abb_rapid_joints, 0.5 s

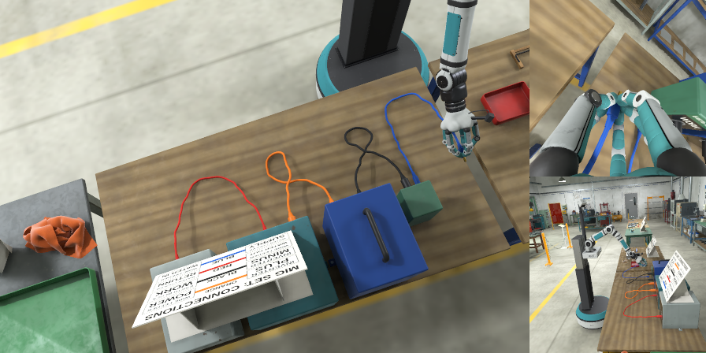R joints 12 53 95 151 20 -52, 794 -116 116, 77 0 -64, -20 -95 -24, 12, tips 0 -12 146, 9 -3 145, 6 10 146, -10 16 146, -18 -7 145. Torso joints 771. Base. Camera 1150 -770 1490, -34 1 -94, 30 95 -10
MoveAbsJ [12.3,52.8,95.2,151.0,20.2,-52.1], vmax, fine, tool0;
g_MoveTo 12.2;
Set_thumb [0.0,-12.0,146.3];
Set_index [9.3,-2.7,144.7];
Set_middle [6.5,9.9,145.8];
Set_ring [-9.5,15.8,146.0];
Set_little [-18.2,-7.1,145.3];
Set_torso [771.3];
Set_base [0.0,0.0,0.0];

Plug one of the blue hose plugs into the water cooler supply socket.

MoveAbsJ [14.4,38.3,107.3,142.6,18.7,-45.2], vmax, fine, tool0;
g_MoveTo 0.0;
Set_thumb [0.0,0.0,139.3];
Set_index [-1.8,1.8,137.7];
Set_middle [-1.0,-4.6,135.8];
Set_ring [-4.1,-0.2,137.0];
Set_little [-5.7,2.5,137.3];
Set_base [0.1,-0.1,0.0];
